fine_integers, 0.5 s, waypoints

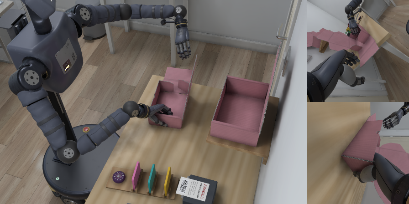R 575 -21 24, 69 -7 -72, 0 99 -10, 4, tips 17 39 123, 21 58 123, 4 58 124, -12 59 120, -27 62 108. L 539 417 80, 36 -17 -92, -7 98 -21, 54, tips 14 -12 124, 21 -81 125, 4 -82 126, -13 -82 121, -27 -84 109. Base. Camera 931 -977 1313, -26 61 -74, 94 33 -6
57501,-2090,2430,-483,23829,-1205,367,1661,3924,12316,2082,5750,12322,439,5832,12439,-1226,5944,11994,-2680,6187,10848,53941,41697,8007,-1456,27631,-2731,5389,1449,-1244,12414,2097,-8109,12547,413,-8158,12580,-1265,-8184,12137,-2721,-8385,10920,0,0,0

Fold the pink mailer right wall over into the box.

57595,-2314,370,-502,23447,-1386,0,1979,6904,10745,2060,4420,11886,469,5093,12141,-1224,5908,11981,-2726,6296,10861,57421,34853,8161,-1805,27538,-2662,2466,1510,-2736,12423,2097,-6365,12557,414,-6437,12518,-1267,-6543,12149,-2722,-6796,10931,-3,2,1
